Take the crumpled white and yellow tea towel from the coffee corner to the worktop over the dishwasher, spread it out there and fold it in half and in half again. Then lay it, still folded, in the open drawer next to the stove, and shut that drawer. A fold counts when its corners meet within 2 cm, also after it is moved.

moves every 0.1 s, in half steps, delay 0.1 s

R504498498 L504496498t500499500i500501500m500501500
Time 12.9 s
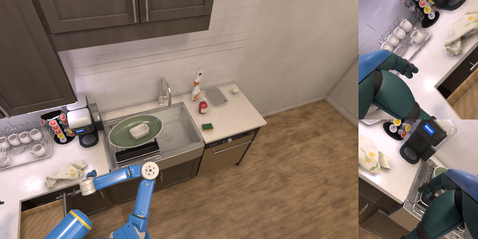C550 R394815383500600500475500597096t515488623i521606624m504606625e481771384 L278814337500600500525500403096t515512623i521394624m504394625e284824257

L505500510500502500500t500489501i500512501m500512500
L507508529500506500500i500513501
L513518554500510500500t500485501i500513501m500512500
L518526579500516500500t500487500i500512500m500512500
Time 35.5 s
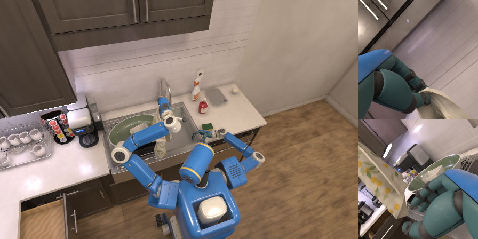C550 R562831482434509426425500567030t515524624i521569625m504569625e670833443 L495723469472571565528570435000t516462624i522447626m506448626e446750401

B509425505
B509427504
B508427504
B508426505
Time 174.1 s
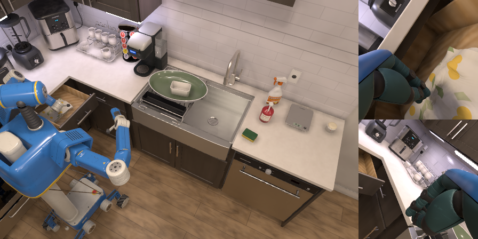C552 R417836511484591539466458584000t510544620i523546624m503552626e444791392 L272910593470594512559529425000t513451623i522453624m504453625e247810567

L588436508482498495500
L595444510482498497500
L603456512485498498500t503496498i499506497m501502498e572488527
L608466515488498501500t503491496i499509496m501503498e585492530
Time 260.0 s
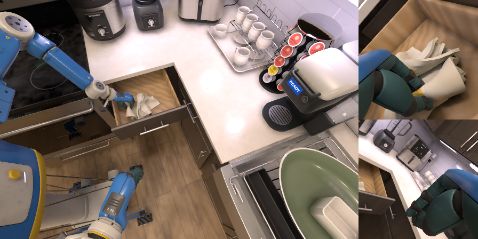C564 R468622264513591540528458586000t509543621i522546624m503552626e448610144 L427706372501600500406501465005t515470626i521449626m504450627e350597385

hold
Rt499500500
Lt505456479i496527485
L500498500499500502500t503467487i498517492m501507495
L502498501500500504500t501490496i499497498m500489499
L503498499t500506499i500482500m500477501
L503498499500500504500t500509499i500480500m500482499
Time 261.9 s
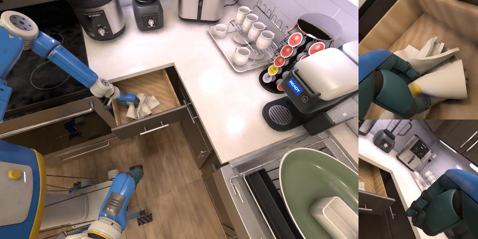C564 R468622264513591540528458586000t509543621i522546624m503552626e448610144 L429706372493600497406492466020t516467623i521431625m504432624e354597385

hold
Lt500501500m500501500
hold
L498486499t500501501i500499500
L497468501499500502500t500501501
L501446503
L502432504500500504500
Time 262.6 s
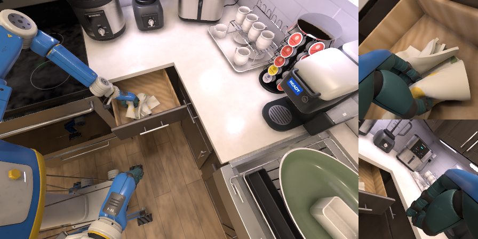C564 R468622264513591540528458586000t509543621i522546624m503552626e448610144 L429704373492600497407492465023t515469624i521431625m504432625e354595385

L512426510500500504500
L527432521497500508500
L541446533496500510500
L550460541496500510500
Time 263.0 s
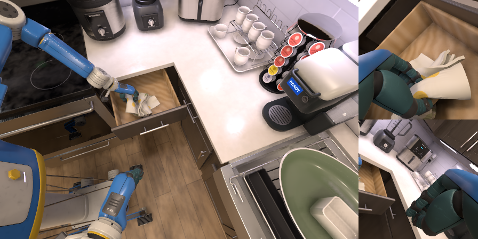C564 R468622264513591540528458586000t509543621i522546624m503552626e448610144 L431691375489599496407488465023t515470624i521431625m504432625e353585385

L554468546496500510500
L556472547495500511500
L550474541496500510500t500508500i500498500m500497500
L542478531497502508500
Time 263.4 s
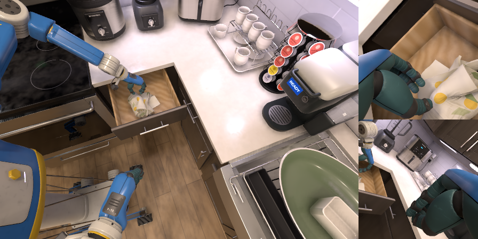C564 R468622264513591540528458586000t509543621i522546624m503552626e448610144 L442684384482598493408480466023t515470624i521431625m504432625e360584385

L528482520
L511490509499500502500
L502494501
Rt500499499
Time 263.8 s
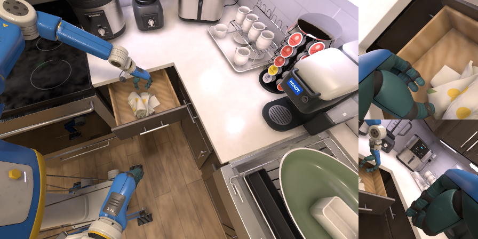C564 R468622264513591540528458586000t509543621i522546624m503552626e448610144 L448681389478597491409476467033t515477625i521429625m504429625e364586385

hold
hold
R497492501498496499500t499500500 L490492494501494503500
R496484502497490501500 L480486487500488504500
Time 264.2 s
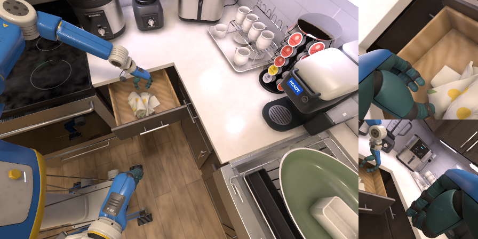C564 R468622264513591540528458586000t509542620i522546624m503551626e448610144 L448681389478597491409476467034t515478624i521429625m504429625e365586385

R494476506497484501500 L468478480497480505500
R493472507494480501500 L461476476496476507500
R492468509494478501500i500501500 L457474475495474508500
R492468509494478501500 L457474475494472510500
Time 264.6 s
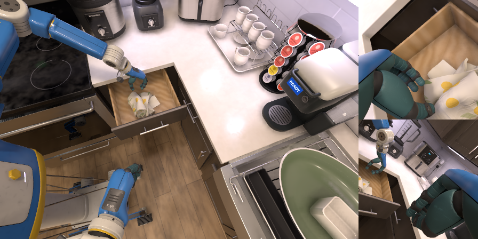C564 R467617266508592538517461590000t509542620i522546624m503551626e451607146 L442678385475596486416472455034t515478624i521429625m504429625e361583385

R492470509494478501500 L456474472494472510500
R493472507494478501500 L458474473495474508500
R493476507496482500500t500501500 L466478479496480507500
R495480504496488500500i500503501 L475482484497484505500
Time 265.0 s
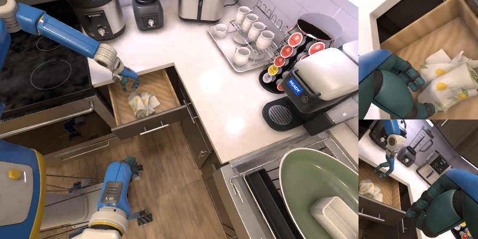C564 R465612268501594535504465594000t509542620i521544623m503551626e456604151 L433673380473594477427465441034t515478624i521429625m504429625e356578384

R496488502498494499500 L486488489
R498494499500498500500
hold
hold
L498498499
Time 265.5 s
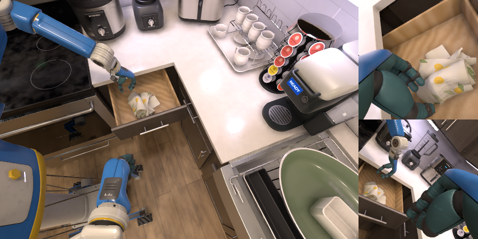C564 R465610268500594534500466594000t509542620i521545624m503551626e458603153 L431671378473593475431463438034t515478624i521429625m504429625e353576384

hold
Rm501498499
hold
L498498499
Rt499501500
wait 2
Lt500501500i500498500
Lt500508501i499490502m500508496
Lt500520502i497478502m501524477
Lt500528500i495474500m502525462
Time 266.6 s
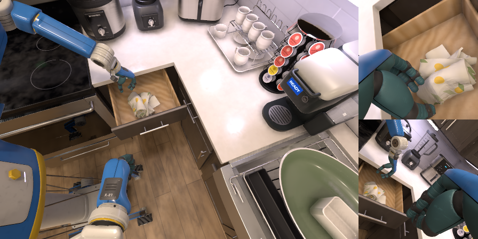C564 R465610268500594534500466594000t508542621i521545624m504551626e458603153 L431672378473593475431463438038t515481625i521423627m504433623e354576384

Rm500498499 Lt500527497i495476496m502517460
Lm501506474
hold
Lm500501494
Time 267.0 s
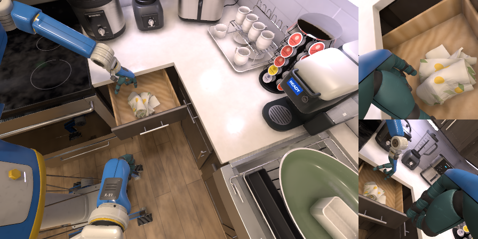C564 R465610268500594534500466594000t508542621i521545624m504551626e458603153 L431672378473593475431463438069t515510623i515395624m506456580e354576384

Lm500500496
hold
Rt500501500 Lm500500498
hold
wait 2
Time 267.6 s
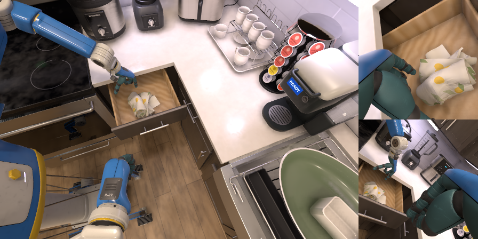C564 R465610268500594534500466594000t509542621i521545624m504552626e458603153 L431672378473593475431463438071t515512623i515394624m506457574e354576384

hold
L502504497502504497500t500486502i500514502
Rm500498499 L504514498505508492500t500490503i500510503
L507522497510512488500t500479503i500521503m500500498
L508524498511514486500t500491500i500504500m500499500
L508524498510514485500t500495499i500504499m500500501
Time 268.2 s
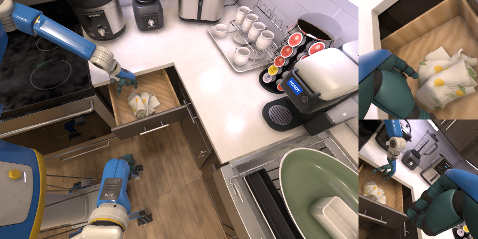C564 R465610268500594534500466594000t509542621i521545624m503552626e458603153 L432675379476595480426469440054t515501626i515406627m506457574e354577384

L508524498511514483500t500493500i500508500m500500499
L507526497511514483500t500502499i500500499m500500501
L508526495511516483500t500492500i500509500m500500499
L507526497510516485500t501479497i501520497m500500497
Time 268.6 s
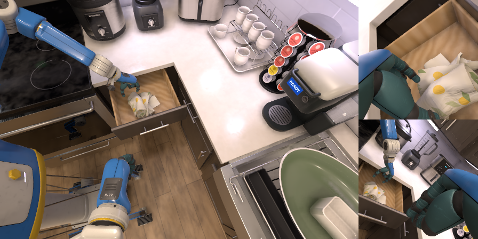C564 R465610268500594534500466594000t509542621i521546624m503552626e458603153 L434680379485598489418481446040t515491626i515416626m506456573e353580384

L507524497511514486500t500498500i500503500m501500500
L506522499510512488500t500509499i500490499m500500501
L507516497507510488500
L503508499i500491500
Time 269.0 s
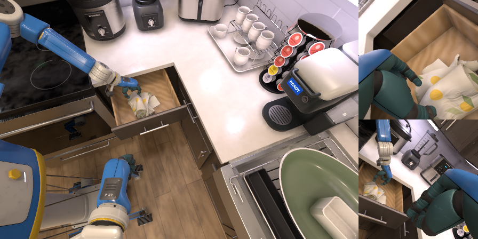C564 R465610268500594534500466594000t509542621i521546624m503552626e458603153 L436686379494600497412493454032t515486625i515421626m506457573e354584385

Lm500500501
Lt500501500
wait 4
L499496497
L499494497
hold
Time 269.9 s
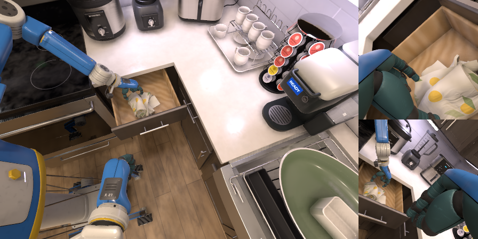C564 R465610268500594534500466594000t509542621i521546624m503552626e458603153 L437687379497600498410497456046t515495624i515412626m506456574e354585385

hold
hold
L498512499501500498500
L498528499e515516502
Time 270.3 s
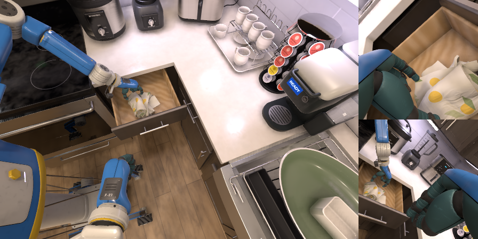C564 R465610268500594534500466594000t509542621i521546624m503552626e458603153 L437687379497600498410497456046t515495624i515412626m506456574e353585385

L498538496502500497500e512526503
L499538497e511532502
Re501496498 L498538496502500497500e510532504
L498530499
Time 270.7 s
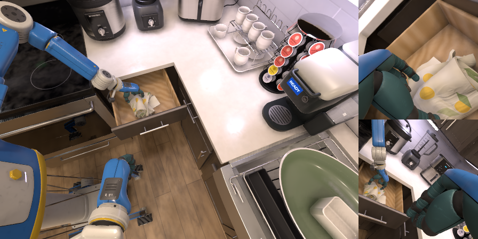C564 R465611268500594534500466594000t509542621i521546624m503552626e458604153 L437695379499600499410499456046t515495624i515412626m506456574e356589385

L498516499
hold
Rt500500499
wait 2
L499498497t500495500i500504500
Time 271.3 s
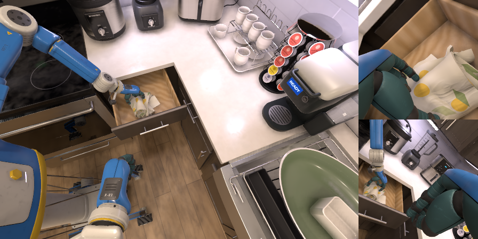C564 R465610268500594534500466594000t509542620i521546624m503552626e458603153 L437699379500600500410500456046t515495624i515412626m506456574e357593385

L499500497
L498502499t500495500
L498502499t500495500i500504500
Rt499501500 L498502499t500496500i500504500
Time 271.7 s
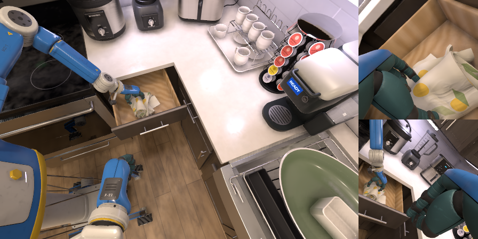C564 R465610268500594534500466594000t509542620i521546624m503551626e458603153 L437699379500600500410500456039t515490624i515415626m506456574e357593385

Rm500498499 L498502496t500496500i500504500
L498502496t500496500i500504500
L499502497i500505500
Rt500501500 Lt500497500i500505500
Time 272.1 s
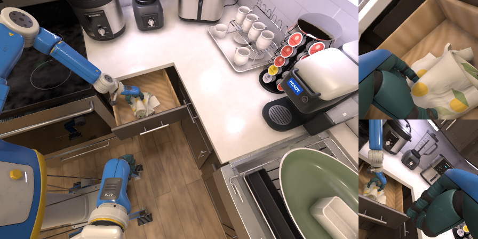C564 R465610268500594534500466594000t508542620i521546624m503551626e458603153 L437701379500600500410500456032t515485624i515420626m506456574e357594385

L498498499t500497500i500505500
L498498499t500496500i500506500
L498500499t500496500i500506500
Lt500496500i500506500
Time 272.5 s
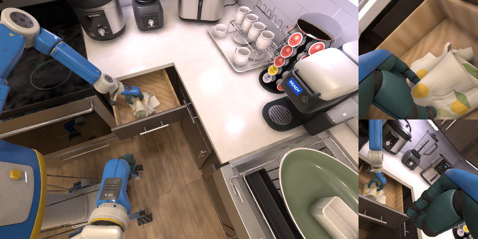C564 R465610268500594534500466594000t508542620i521546624m503551626e458603153 L437701379500600500410500456025t515482624i515427626m506456574e357594385

L498500499t500496500i500506500
Lt500496500i500506500
Lt500496500i500506500
L499498497t500496500i500507500
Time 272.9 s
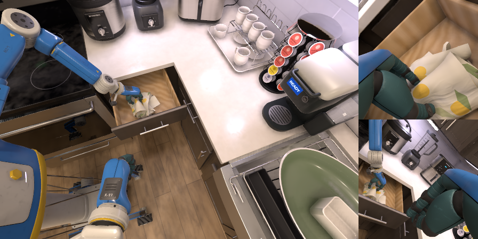C564 R465610268500594534500466594000t508542620i521546624m503551626e458603153 L437702379500600500410500456018t515478624i515433626m506456574e357595385

Lt499496500i500507500
Rm501497499 L497498498t500495500i501507499
L497498498t500495500i501508499
Lt500495500i501507500
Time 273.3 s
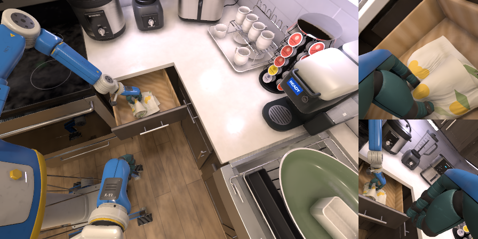C564 R465610268500594534500466594000t509542620i521546624m503551626e458603153 L437702379500600500410500456011t515474625i516440626m506456574e357595385

Lt500494500
Lt500493500i501507499
Lt500492500i501509498
L498498499t500495499i501506499
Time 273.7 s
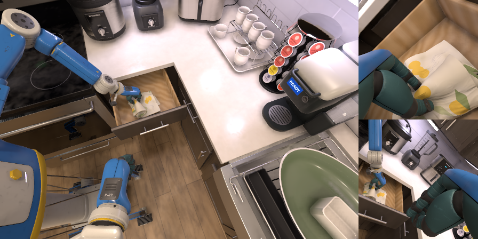C564 R465610268500594534500466594000t509542621i521546624m504551627e458603153 L437702379500600500410500456007t515472626i516444627m506456574e357595385

Lt501481494i503520493m500500498
Lt503466486i506534483m500500497
Lt505456479i509541475
Lm500500497
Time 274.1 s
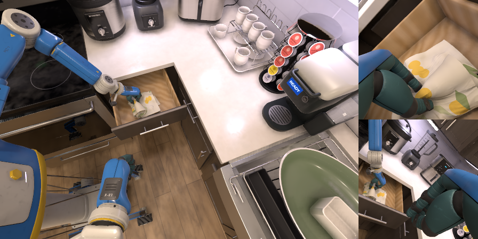C564 R465610268500594534500466594000t509542621i521546624m504551627e458603153 L437702379500600500410500456003t516470625i517448626m506456572e357595385

Lt504458480i508538476m500500497
Lm500500497
Rm500498499 Lm500500497
Lm500500497
Lm500500497
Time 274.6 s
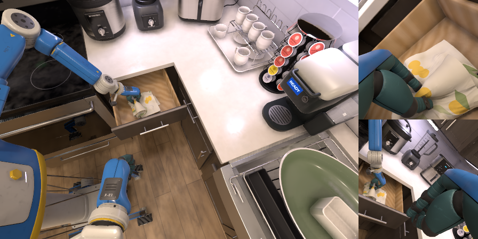C564 R465610268500594534500466594000t509542621i521546624m504551627e458603153 L437702379500600500410500456002t516469625i517448626m506456568e357595385

Lm500500497
Lm500500497
L499494497
L501478498m500499498
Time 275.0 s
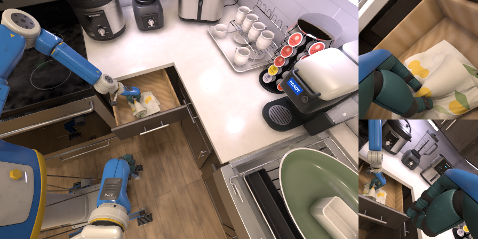C564 R465610268500594534500466594000t509542621i521546624m504551627e458603153 L437702379500600500410500456002t516469625i517448626m506456564e357595385

L501458498
L503444499
L504440498
L504442498
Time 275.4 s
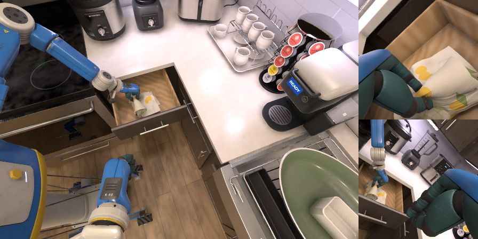C564 R465610268500594534500466594000t509542621i521546624m504551627e458603153 L437694379500600500410500456003t516469625i517448626m506455563e356591385

L504450498
L503468499
hold
hold
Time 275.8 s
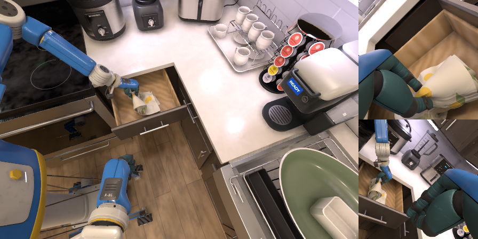C564 R465610268500594534500466594000t509542621i521546624m504551627e458603153 L438686379500600500410500456003t516469625i517448626m506455563e354585385

L499496497501500498500
hold
hold
hold
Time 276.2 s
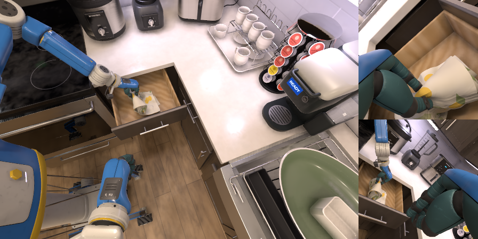C564 R465610268500594534500466594000t509542621i521546624m504551627e458603153 L438686379500600500410500456003t516469625i517448626m506455563e354585385

hold
L503476499
L508452498500498500500
L515430498
L518422495500496500500
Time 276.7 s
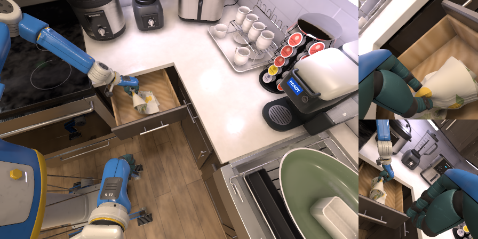C564 R465610268500594534500466594000t509542621i521546624m504551627e458603153 L440681379500600500411500455003t516469625i517448626m506455563e353583385

L517418496501496498500
L515418495501496498500
L510416495502496497500
L509414494502496497500
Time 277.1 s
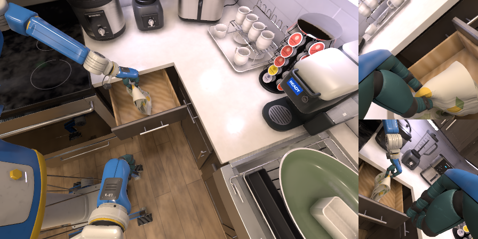C564 R465610268500594534500466594000t509542621i521546624m504551627e458603153 L443665379501600501412501453002t516469625i517448626m506455563e350576383

L505416492503494495500
L506416490503494495500
L505416492504494493500
L503418492504496493500
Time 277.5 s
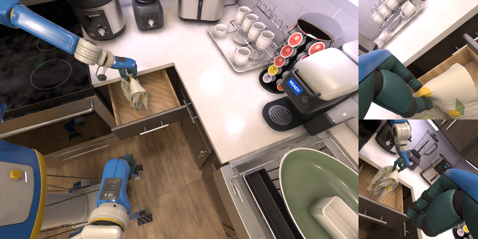C564 R465610268500594534500466594000t509542621i521546624m504551627e458603153 L445648378504600503414505449002t515469625i517448626m506455563e346570381

L503428492503496495500
L503442492502496497500i508539475
L500468496
L499486497
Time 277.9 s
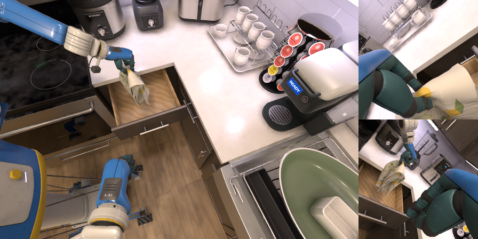C564 R465610268500594534500466594000t509542621i521546624m504551627e458603153 L446636376507600505416509447002t515469625i517448626m506455563e343566379

hold
hold
hold
hold
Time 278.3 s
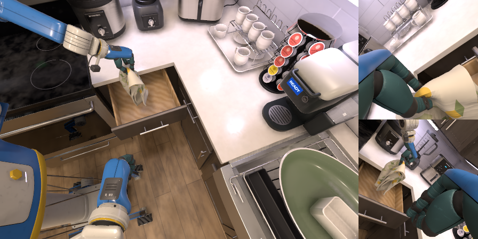C564 R465610268500594534500466594000t509542621i521546624m504551627e458603153 L446635377507600505416509447002t515469625i517448626m506455563e342566379

hold
hold
hold
hold
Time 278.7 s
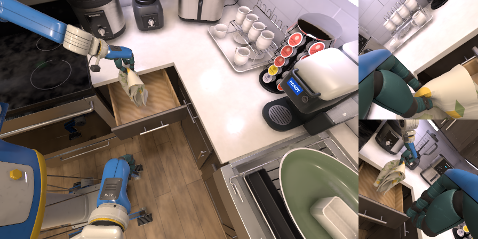C564 R465610268500594534500466594000t509542621i521546624m504551627e458603153 L446635377507600505416509447002t515469625i517448626m506455563e342566379

hold
hold
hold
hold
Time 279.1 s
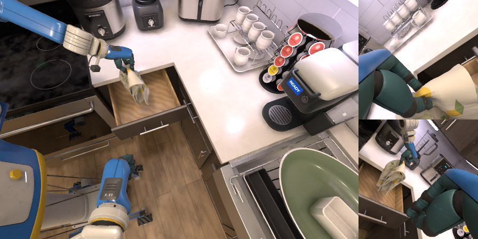C564 R465610268500594534500466594000t509542621i521546624m504551627e458603153 L446635377507600505416509447002t515469625i517448626m506455563e342566379

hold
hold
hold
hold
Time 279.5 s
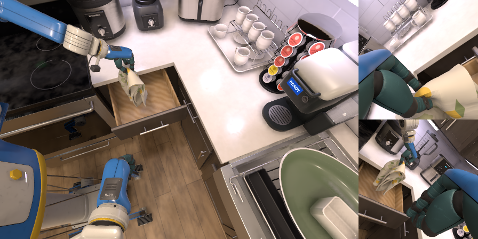C564 R465610268500594534500466594000t509542621i521546624m504551627e458603153 L446635377507600505416509447002t515469625i517448626m506455563e342566379

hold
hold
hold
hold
